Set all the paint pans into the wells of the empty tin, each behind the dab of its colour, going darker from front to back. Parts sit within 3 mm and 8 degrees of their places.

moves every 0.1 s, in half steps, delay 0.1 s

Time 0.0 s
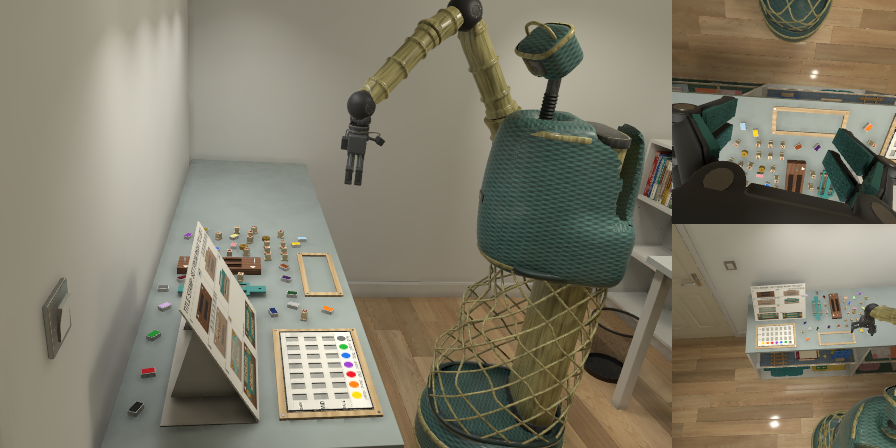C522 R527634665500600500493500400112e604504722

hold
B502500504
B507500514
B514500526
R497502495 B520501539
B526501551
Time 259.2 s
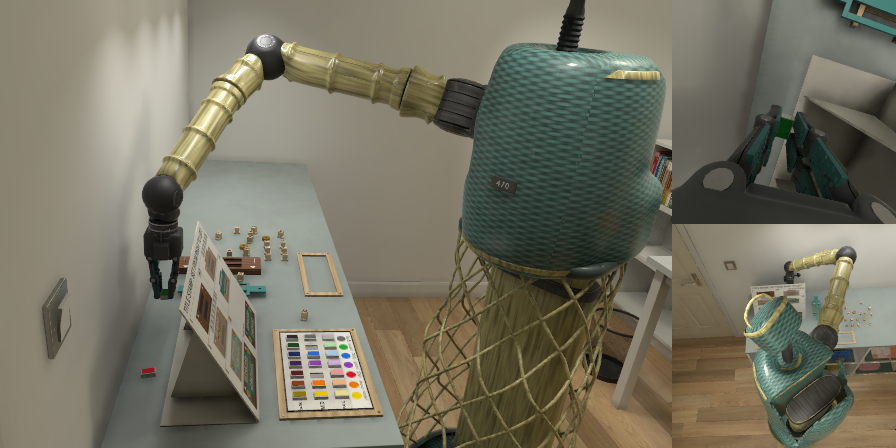C522 R415668535500600499599501515018e460543623

R501410492502506498500e512466523
R503402486500516500500e511460516
R504396480500524500500e512456512
R509398475502528500500e511458506
R516400468502530500500e511456498
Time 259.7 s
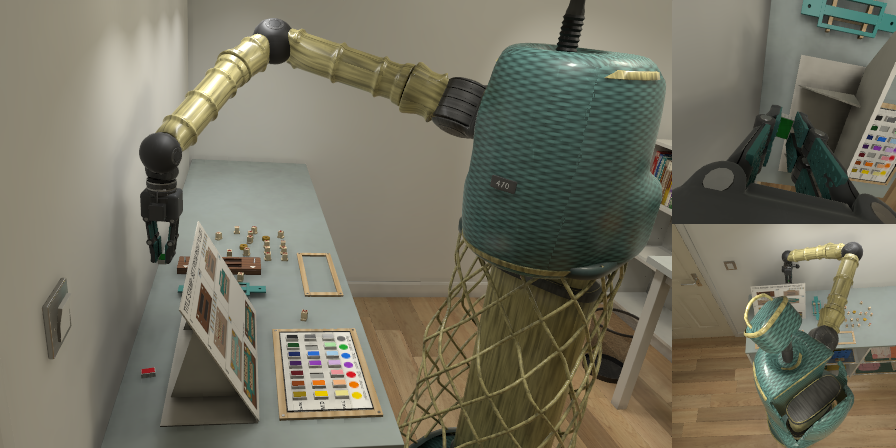C522 R415642532499600500600501501018e463533629

R534410462502530500500e510454492
R556426460502530500500e510458492
R578454466502530500500e509466496
R594478475500530500500e509474504
R600498488500528500500e508482510
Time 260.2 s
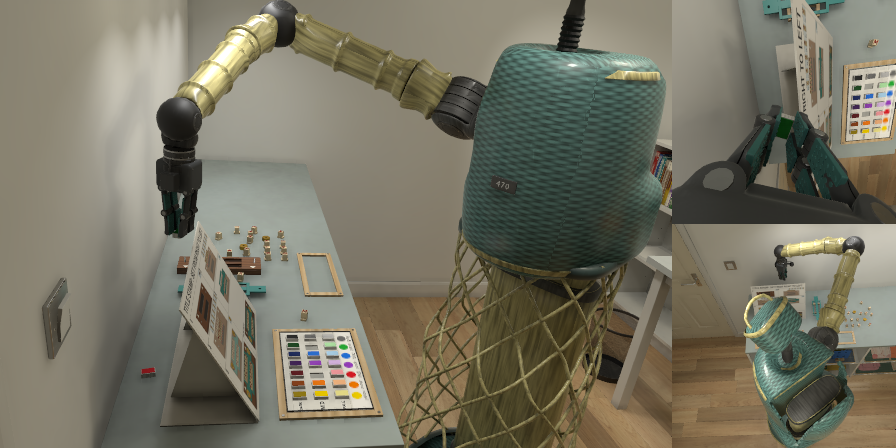C522 R430624523498600501596502472018e466522629

R600506498500528500500e508486512
R599512502500528500500e508488514
R600516507500528500500e506492509
R598520510500528500500e505494507
R597526512500528500500e502496502
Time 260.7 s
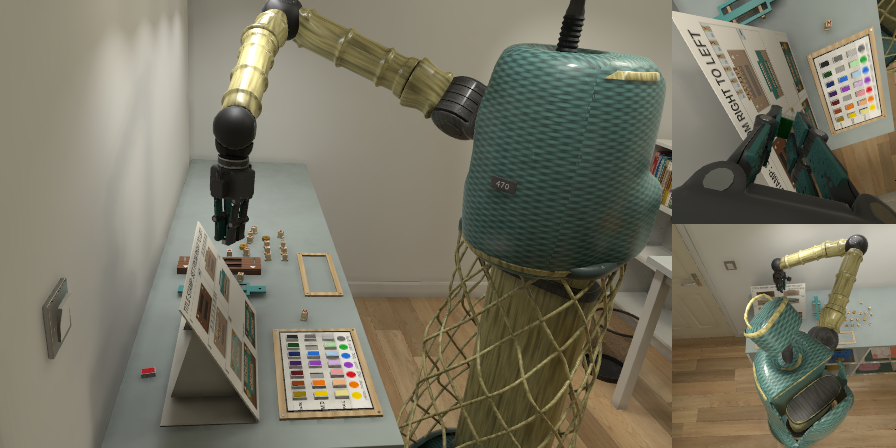C522 R457627524497600502585504448018e468518631

R595534514500530500500e499500496
R593542515500530500500e496504489
R591552515500530500500e491508482
R588562517500530500500e487514473
R582576518500532502500e482524464
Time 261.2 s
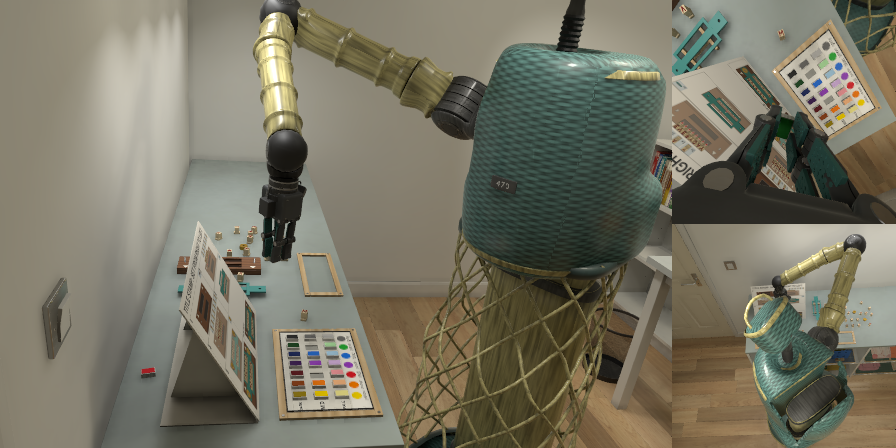C522 R482638528496600503567505426018e467518629

R572584516498532502500e480534456
R563594514498534502500e475546450
R553598512498532502500e473558448
R541602510498532502500e475568450
R529600506498530502500e478574455
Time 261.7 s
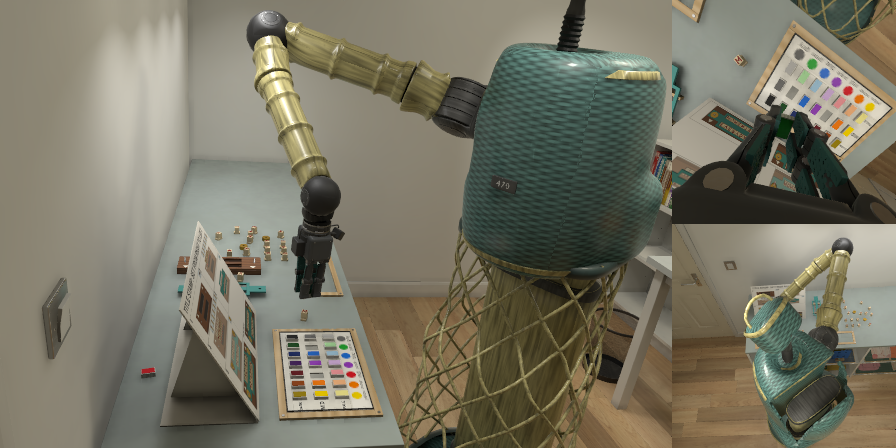C522 R500663532495600503541505409018e461528615

R521594506500528502500e483578462
R513582505498524502500
R508570501498520502500
R504558501498516502500
R500544500
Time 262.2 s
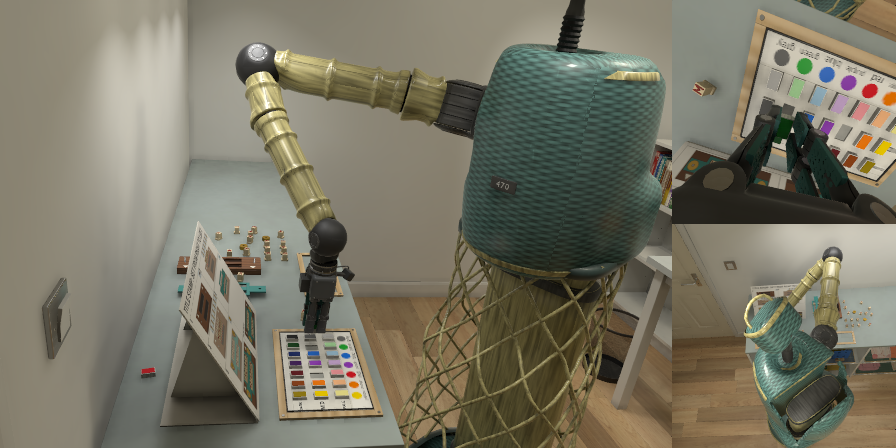C522 R505687534494600504519505402018e456547605

R500534500500504500500
R500524500
R500516500
R502508500
R502504500
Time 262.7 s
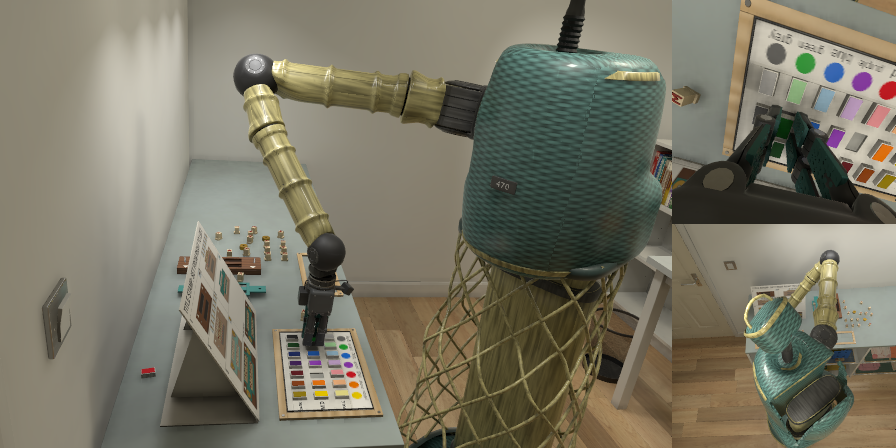C522 R505695534495600504515505401018e456554601

hold
hold
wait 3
R500502498
R499506496
R501508496
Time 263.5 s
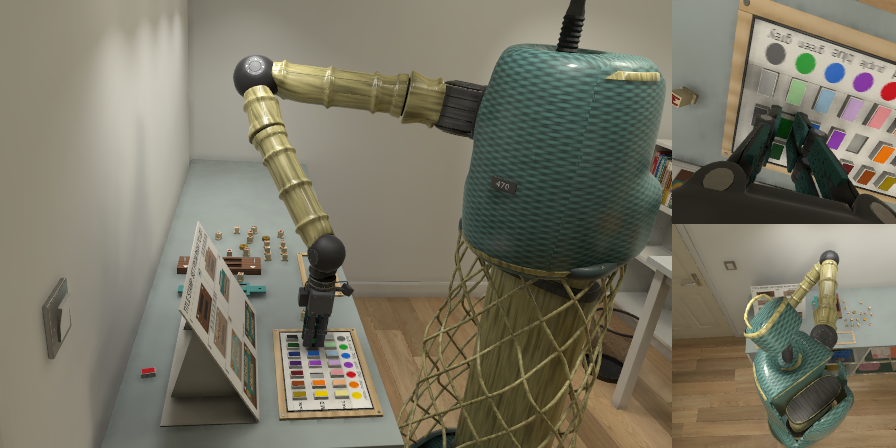C522 R505695533495600504516505401018e456554601

R500508498
R500510500
R500512500
hold
hold
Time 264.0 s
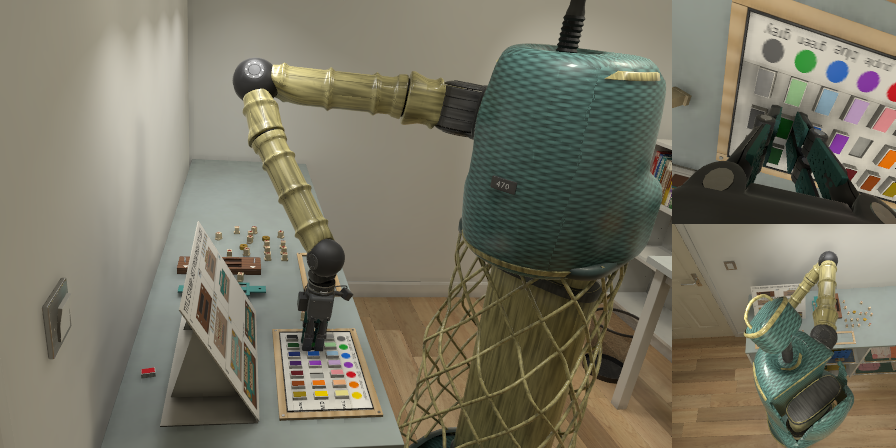C522 R504698533494600504515505401018e456556600

R502504500500500500510
R502504500500498500505
hold
R500502500500500500500
hold
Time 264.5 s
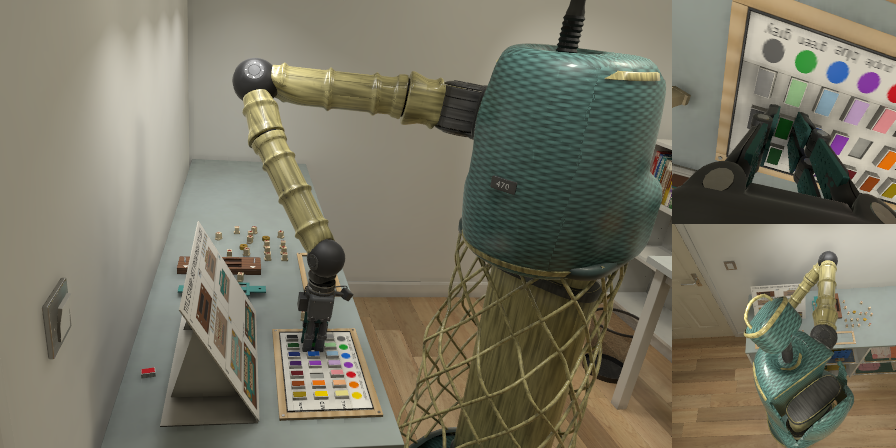C522 R504698533494600504516505401023e456556599

hold
hold
R500494498
R500482498
R502466500
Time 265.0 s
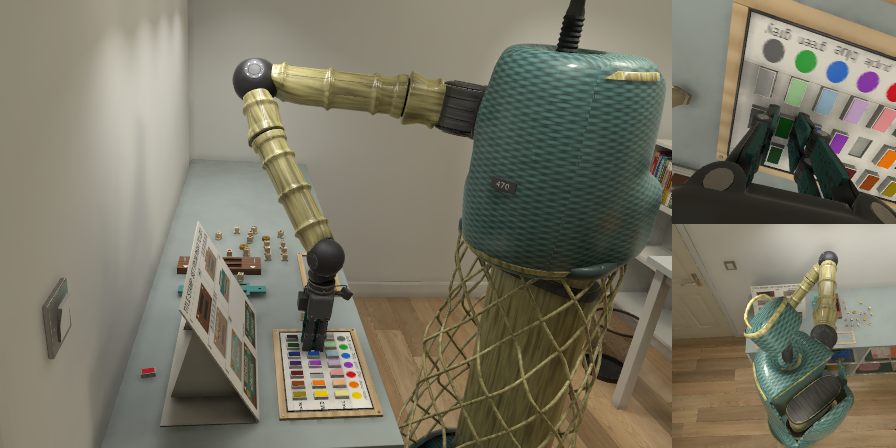C522 R504697533495600504516505401023e456556600

R500452500500498500511e504472523
R498436500500488500500
R494422499500480498500
R489406496502474498500
R481394494502470498500e517414540
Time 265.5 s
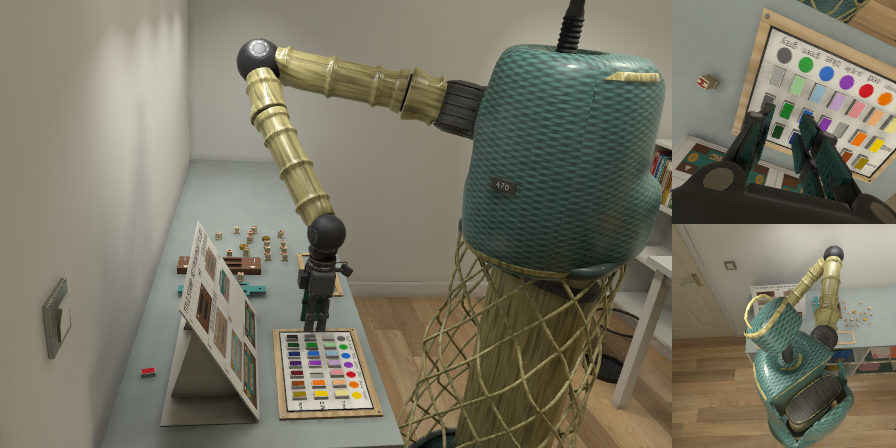C522 R503680533495600503526504404034e457545606

R470386496503468496500e524418555
R458386496503466496500e527420560
R444390494502464498500e531430561
R431396489502464498500e529442560
R421406487503464496500e526460556
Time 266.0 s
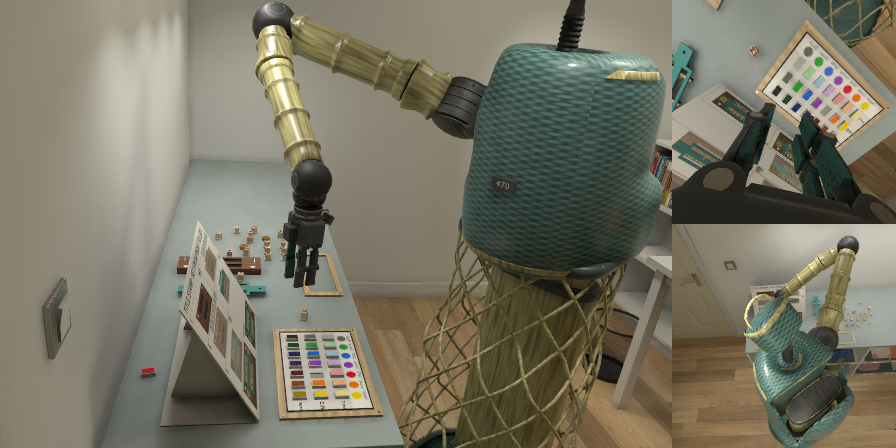C522 R492650532496600502556504417034e464523622

R409416485502464498500e522470547
R397428483500464498500e516484532
R392440482500466498500e509492518
R386452479502464498500e502494502
R387464475502464500500e495500485
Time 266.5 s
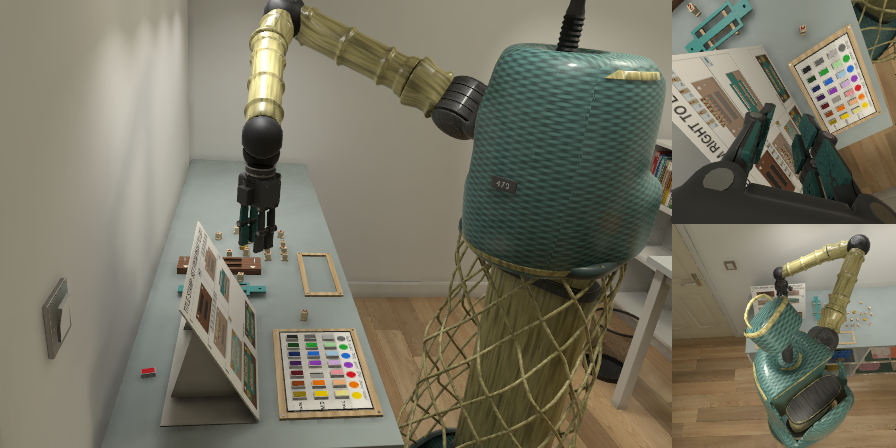C522 R465629527498600501580503440034e469517633

R386474470500466500500e491502474
R388482469500468500500e489504463
R395488464500468500500e485508452
R400494457500468500500e482512446
R410512448500470502500e478518431
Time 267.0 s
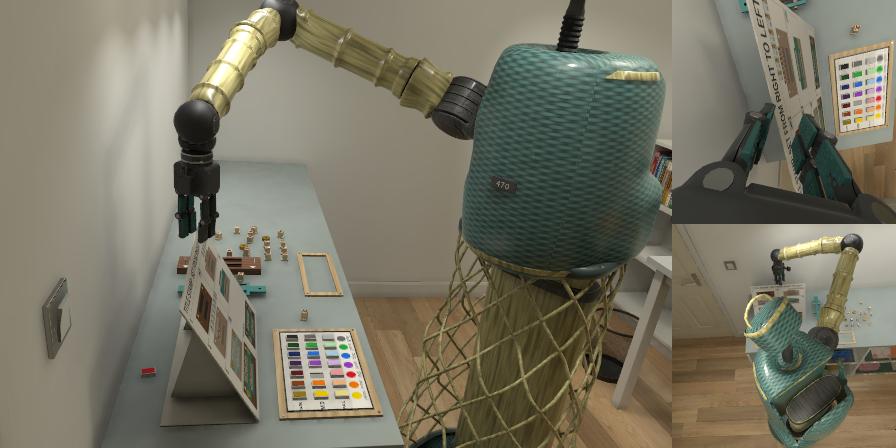C522 R435624518499600501595501469034e466518625

R425534443500470502500e478526425
R450560444498470502500e478536425
R475582450498472502500e480542433
R493594462498472502500e482548444
R501598472498472502500e484550454
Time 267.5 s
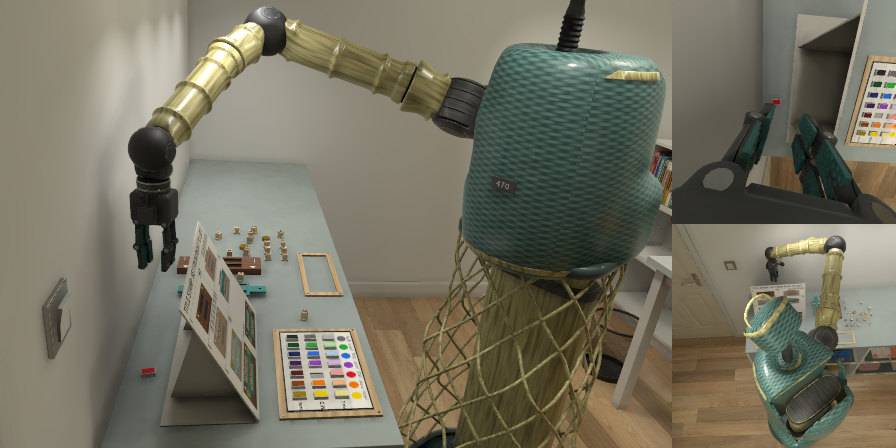C522 R420638504500600501600500497034e460526606

R506598481498474502500e487552463
R507596485498476502500e488554467
R506586491
R505578495500496502500
R505566497
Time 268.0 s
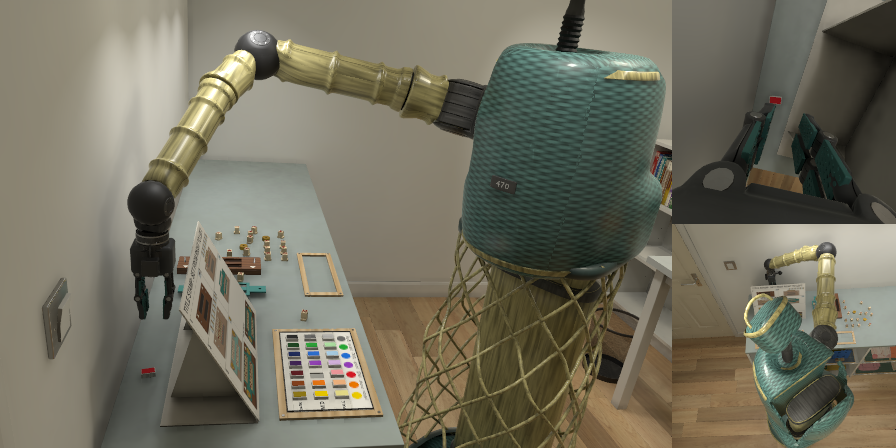C522 R420666500500600500599500516034e457541593

R502554498e496534489
R502542498e497528493
R502534500498502500500
R502524500498506500500
R502518498500510500500
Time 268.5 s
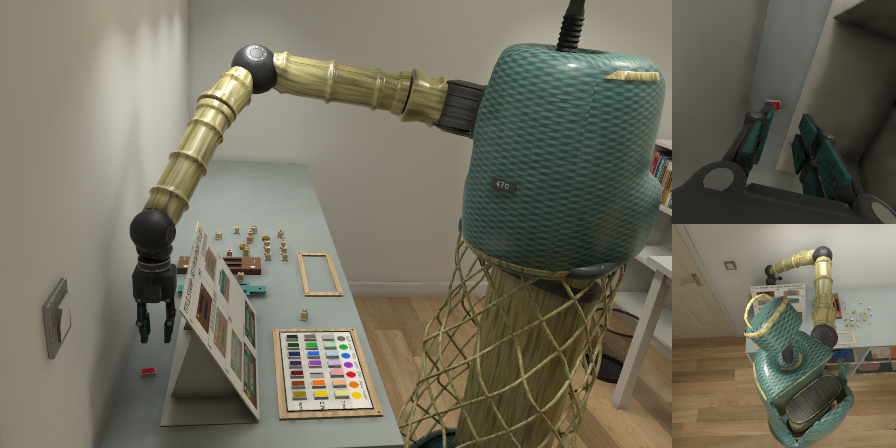C522 R420677500500600500599500515034e456547590

R502514498500516500500
R500510500500522500500
R498508502500530500500
R498508500500536500500
R496512499500542500500e500502488
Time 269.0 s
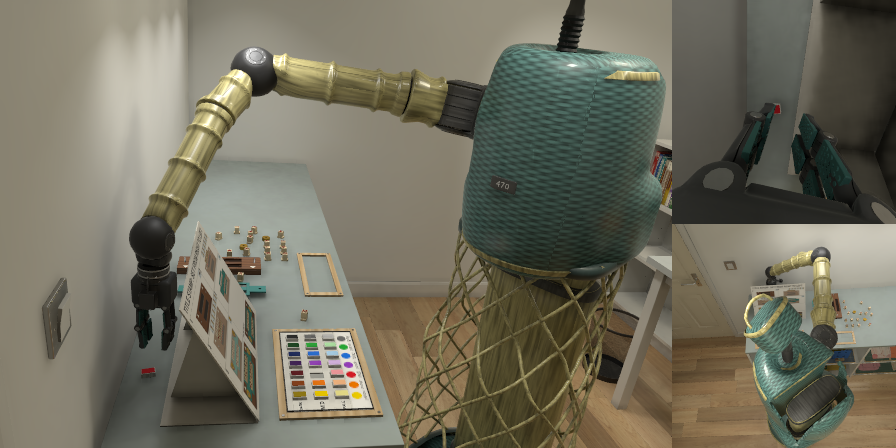C522 R420680499500600500600500494034e456548588

R494514497500546502500e500506490
R493514497500550502500e500508490
R492514499500552500500
R492514499500550500500
R492514499500550500500
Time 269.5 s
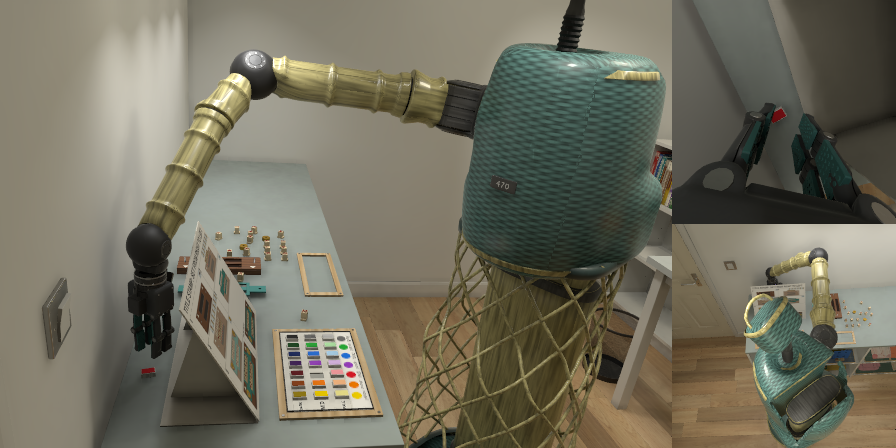C522 R418684499500600500586500450034e456550585

R492514499500550500500e501504484
R492514499500550500500e501508486
R494514499500548500500e501506484
R496514499500546500500e501506486
R498510498500540500500e501504486
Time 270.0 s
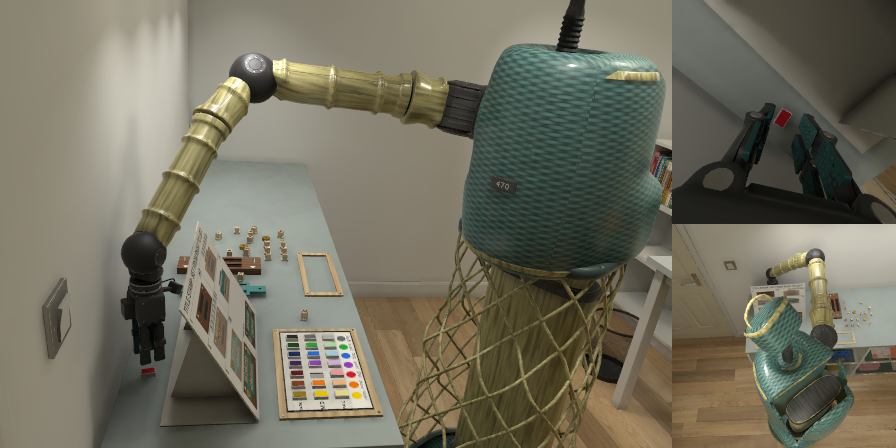C522 R416688499500600500554499416034e457551580

R500508498500534500500e500504488
R500506500500522500500
R500506500502512502500
R500504500
R500500498500500500500
